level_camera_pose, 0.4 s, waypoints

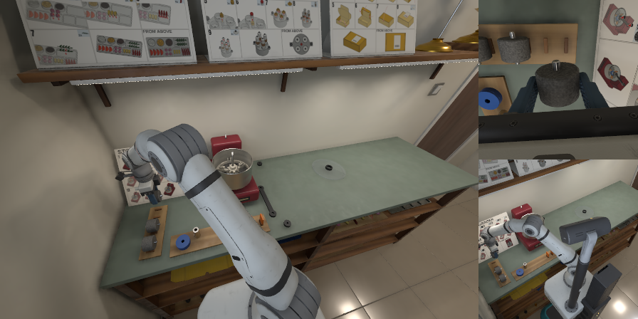R -381 597 473, 0 100 0, -29 0 96, 55. Base. Camera 731, 0 63 78, 100 0 0
R405649368500600500471500596055 B500500500

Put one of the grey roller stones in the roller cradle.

R433621379500600500451500587044
